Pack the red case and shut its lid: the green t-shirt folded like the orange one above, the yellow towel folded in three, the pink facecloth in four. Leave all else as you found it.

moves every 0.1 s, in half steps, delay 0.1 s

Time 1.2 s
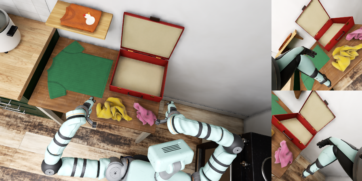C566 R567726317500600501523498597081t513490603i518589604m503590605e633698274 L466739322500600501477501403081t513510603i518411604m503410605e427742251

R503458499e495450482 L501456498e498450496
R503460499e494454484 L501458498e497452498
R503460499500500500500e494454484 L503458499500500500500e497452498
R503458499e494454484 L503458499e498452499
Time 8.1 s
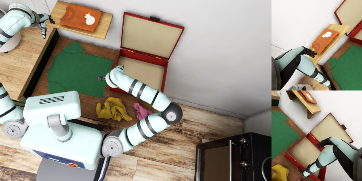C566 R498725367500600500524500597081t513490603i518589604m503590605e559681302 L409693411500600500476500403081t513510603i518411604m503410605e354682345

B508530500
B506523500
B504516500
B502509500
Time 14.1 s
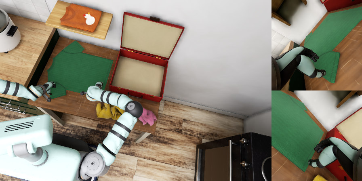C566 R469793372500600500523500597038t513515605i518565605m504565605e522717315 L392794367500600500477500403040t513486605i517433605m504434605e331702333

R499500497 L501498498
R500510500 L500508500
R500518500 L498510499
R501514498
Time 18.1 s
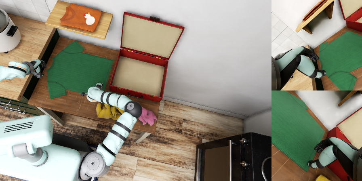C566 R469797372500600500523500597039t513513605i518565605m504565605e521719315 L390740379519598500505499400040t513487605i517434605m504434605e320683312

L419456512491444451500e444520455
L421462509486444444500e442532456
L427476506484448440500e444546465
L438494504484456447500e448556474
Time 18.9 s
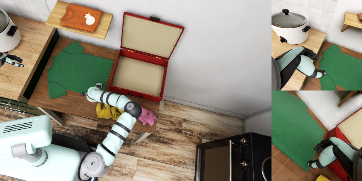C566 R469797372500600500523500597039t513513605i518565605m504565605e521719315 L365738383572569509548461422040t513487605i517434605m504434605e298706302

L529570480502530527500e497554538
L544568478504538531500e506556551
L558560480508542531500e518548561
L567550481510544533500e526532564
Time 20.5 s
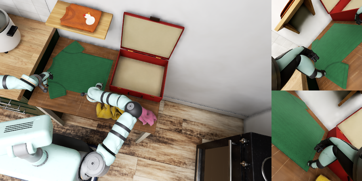C566 R469797372500600500523500597039t513513605i518565605m504565605e521719315 L396766371500600500477500403040t513487605i517434605m504434605e317712334

hold
R499504497 L499522494
R502510497 L496548491
R501510498 L495556492
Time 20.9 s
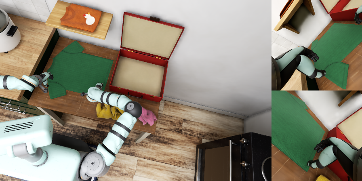C566 R469798372500600500523500597039t513513605i518565605m504565605e521720315 L396768370500600500477500403040t513487605i517434605m504434605e317714334

R501510498 L494556494502500501500
R499510497 L494558491
R499510497 L495558490
R501510498 L495556492
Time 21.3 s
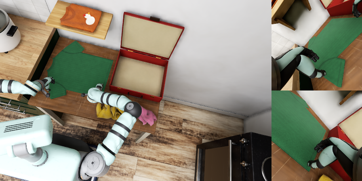C566 R469801372500600500523500597039t513513605i518565605m504565605e521722316 L394782369500600500477500403040t513487605i517434605m504434605e317721335

R501510498 L495556492
R502512497 L495558492500502500500
R502512497 L495558492
R501510498 L495556492
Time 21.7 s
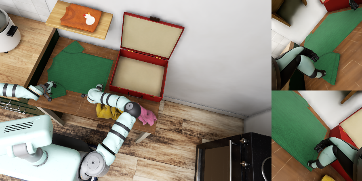C566 R469804372500600500523500597039t513513605i518565605m504565605e521724316 L393795368500600500477500403040t513487605i517434605m504434605e317729336

R501508498 L495552492e503528502
R499504497 L497530493
hold
R502498497
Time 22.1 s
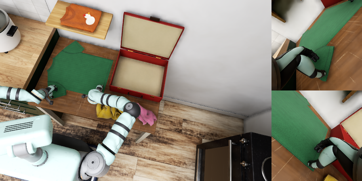C566 R469806372500600500523500597039t513513605i518565605m504565605e520725316 L392806367500600500476500403040t513487605i517434605m504434605e317735336

hold
hold
hold
L501498498
R499500497 L501500498
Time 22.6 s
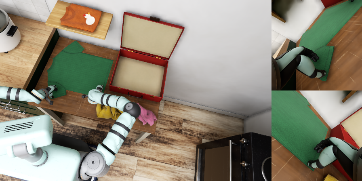C566 R469806372500600500523500597039t513513605i518565605m504565605e520725316 L392806367500600500476500403040t513487605i517434605m504434605e317735336

L501502498
L501502498
R501498498 L500502496
R501500498 L500502496
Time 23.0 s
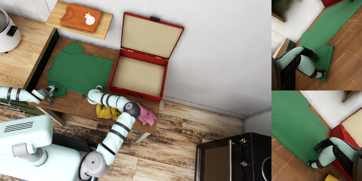C566 R469807372500600500523500597039t513513605i518565605m504565605e520726316 L392807367500600500476500403040t513487605i517434605m504434605e317736336

L501502498
R501500498 L501502498
hold
hold
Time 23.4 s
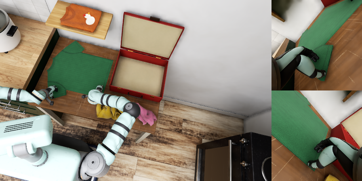C566 R469807372500600500523500597039t513513605i518565605m504565605e520726317 L392808367500600500476500403040t513487605i517434605m504434605e317737336

hold
L501500498
R501500498 Lm500501500
hold
R501500498 L501502498
Lm499500500
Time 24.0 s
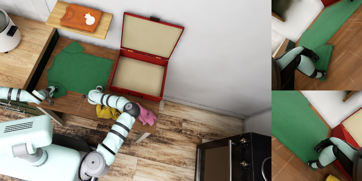C566 R469808372500600500523500597039t513513605i518565605m504565605e520727317 L392808367500600500476500403040t512487605i517435605m504435605e317737336

R499500497
hold
R501500498
R501502498
Li501500501
hold
Lm501500500
hold
hold
Ri501501500m499500500 Lt501500500
Li500500499
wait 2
L501500498i500499500
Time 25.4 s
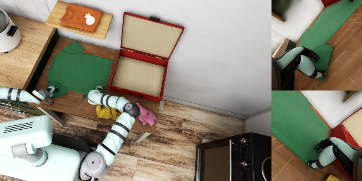C566 R469808372500600500523500597040t513513605i518565605m503566605e520727317 L392808367500600500476500403039t513487604i518435605m504435605e317737336

hold
Rt500502500i500498501m500498501 Lt500498500i500502500m500502500
Rt500508499i500496500m500498500 Lt501492499i500505500
R502502501t501517496i499490498m500495499 L502502501t501482497i499511499m500506499
R502502501t502527492i499482496m501490498 Lt502472492i499517496m500509498
R502500501t503527490i499480494m501489497 L502500501t503472490i499519494m500511497
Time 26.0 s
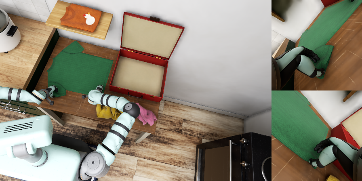C566 R469808373500600500523500597025t513523603i518560605m503562604e520727317 L392808367500600500476500403025t513477603i518441605m504438605e318737336

R502500501t502519493i500485496m500491498 L502500501t502481493i500515496m500510498
R502498501t501507498i500493498m500494499 L502500501t500495499i500506499m500506499
R502498501t500502501i500495500m500498501 Lt500499501i500504500m500502501
R502500501t500500501i500496500 L502500501t499501501i500503500
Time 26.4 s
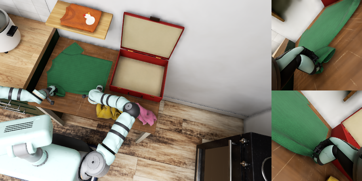C566 R469809373500600500523500597001t514538600i517550603m504552603e520727317 L393809368500600500476500403001t514463600i517450603m504449603e318737336

R502500501t499498502i500497500 L501502503t499503502i500502500
R502502501i500498500m500499501 L501502503t499503502m500500501
R501502503t499497502i500500501 L501502503i500500501
Rt500499501 L501502503t500500501i500500501m500500501
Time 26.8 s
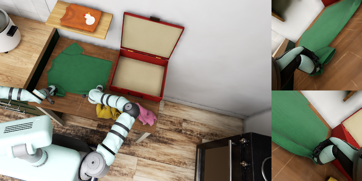C566 R469808374500600500523500597002t514535602i517548604m504551604e519727317 L393809368500600500476500403002t513466602i517452603m504450603e318737336

R503502502t500505499i500496499m500498500 L501502503t501493498i500505499m500502500
R502502504t501509497i500494498m500496499 L501502503t501487495i500508497m500504499
Rt502517492i500488495m500493498 L501502503t502480490i499513494m500507498
R502502501t502520490i499486493m500493497 L502502504t503479490i499514494
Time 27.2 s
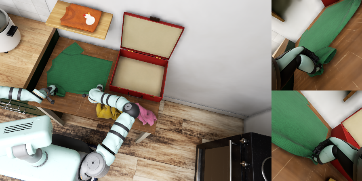C566 R470808375500600500523500597000t514536602i518547604m504549604e519727317 L393809369500600500476500403000t514465602i518453604m504452603e318737336

R503502502t502521489i499485493m500493497 L502502504t503479489m500506498
R502502504 L500502504t503478489i500515493
Rt503521489i500484493 Li500516493m500506498
R501500503t503521489m500494498 L501502503
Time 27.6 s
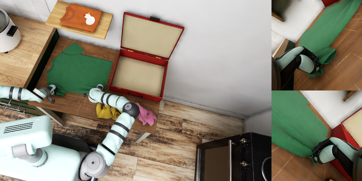C566 R470808376500600500523500597000t513537601i520546604m504547603e519728317 L393809370500600500476500403000t512465602i514453604m503454603e319737337

Lt504477488
R500502500t503521489i497485493m500493498 Li497516493m501506497
Ri497484492 Lt502476488m501507497
Rt504522488m501493497
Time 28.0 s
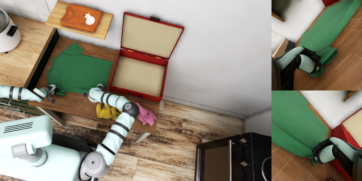C566 R470808376500600500523500597000t512538602i519546604m503546604e519728317 L393809370500600500476500403000t514465602i522455604m504455603e319737337

Ri498483492
Lt503476487i495515493
Li495516493
Lt503476487i496517492
L498502499
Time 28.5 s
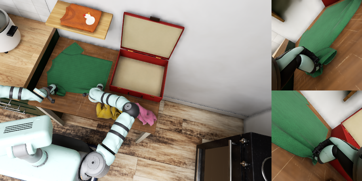C566 R470808376500600500523500597000t512538602i518546604m504545604e519728317 L393809370500600500476500403000t512465603i516453604m504455604e319737337

Lt504475487i501518491
Lm500508496
R502502497
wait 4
R501494498 L502484501
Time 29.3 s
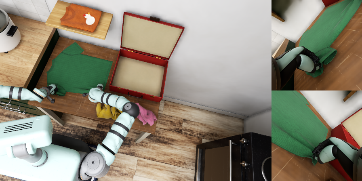C566 R470808376500600500523500597000t512538602i518546604m504545604e519728317 L393808370500600500476500403000t514464603i518453605m505455604e319737337

R501488498497500501500 L502468504497498501500
R503484499 L502460508496498502500i499519491
R503482499497500501500 L504458509496500502500
R501482498497500501500 L504460512497500501500
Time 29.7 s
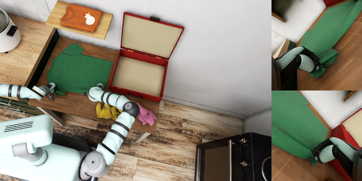C566 R470806376500600499523501597000t512538602i518546604m504545604e520725317 L393802372499600498477498403000t513464603i517453605m505455604e319732337

R500484500497500501500 L503464514497500501500
R501486503494500501500 L505468518494500501500
R502488504494500501500 L508468524494500501500
R504488505494500501500 L508470529494500501500
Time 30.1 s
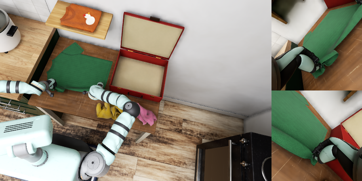C566 R470803377499600495523505597000t512538602i518546604m504545604e519724317 L394795376499600495477495403000t513465603i517453605m505455604e320728338

R503488507494500501500 L508474531494500501500
R503490507493500503500 L510480533494500501500
R503490507493500503500 L510486533494500501500
R503490507494500501500 L509488534494500501500
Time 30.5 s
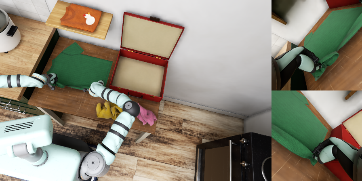C566 R470802378498600491523509597000t512538602i518546604m504546604e519723317 L396791382498600491477490403000t513465603i517453605m505455604e322726340

R503490507493500500500 L508490536493500503500
R504490509492500502500 L511492535493500503500
R502492511493500503500 L510494537494500501500
R504494509494500501500 L510496537494500501500
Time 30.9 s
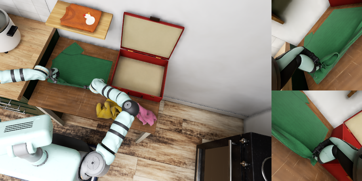C566 R471800381496599485523516596000t512538602i518546604m504546604e518722318 L398789391496599484477484404000t513465603i517453605m505455604e329726344

R504494509494500501500 L509496534494500501500
R504496509493500503500 L509498534494500501500
R505498510492500502500 L509502534493500503500t504474486
R504498512493500500500 L509506534493498503500
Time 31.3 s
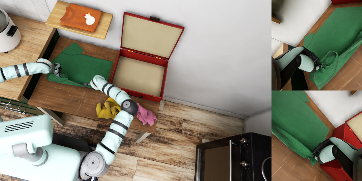C566 R472800383495598479523521595000t512538602i518546604m504546604e516723319 L400790400495598479477479405000t513465603i517454605m505455604e335728348

R504498512494500501500 L509510534494498501500
R504500512494500501500 L507514533494500501500
R504500509493500503500 L508518531494500501500
R504502509493500503500 L508518529496500502500
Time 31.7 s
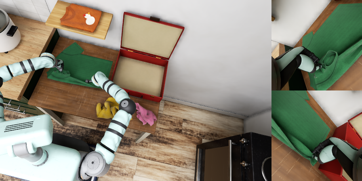C566 R472800386494597475522526594000t512538602i518546604m504546604e514724320 L402792407494596474478473406000t513465603i517453605m505455604e341730350

R504502509494500501500 L508518529496500502500
R504504509494500501500 L507520526494500501500
R503506507494500501500 L507524523494500501500
R503508507496500500500 L505528522496500502500
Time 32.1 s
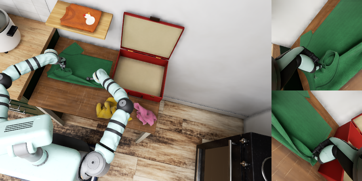C566 R473801389493595470522531593000t512538602i518546604m504546604e511726321 L403797413493595469478469408000t513465603i517453605m505455604e350734352

R503508507497500501500 L505526518496500502500
R503504502497500501500 L504516509
R501500498
hold
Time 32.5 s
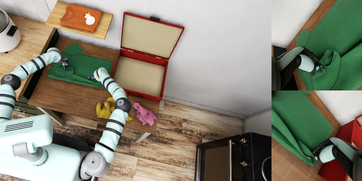C566 R474803390492594466522535591000t512538602i518546604m504546604e508728322 L404803418492594466479465409000t513465603i517453605m505455604e358739353

hold
hold
hold
R502498501502500501500t504519490i499484493 L501496498503500499500t503477488i500517492m499507497
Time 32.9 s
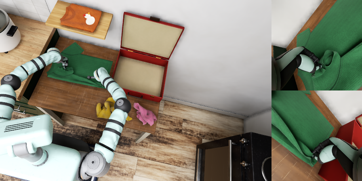C566 R473803390493594466522534591000t512538602i518546604m504546604e508728322 L404803418492594467479466409000t513465603i517453605m505455604e358739353

R503496502503502499500t502508497i499492497m500498499 L502496501t501488495i500509496m499502499
R502496501504502498500t501495502i500501500m500503501 L502496501503500499500t500502500i501499500m499496501
R501496503504500500500t501490503i501504501m500505502 L502494501504500498500t500506501i501497500m500495501
R501496503504500500500t501486502i501507500m500508501 L501494503504500498500t500511501i501493500m500491501
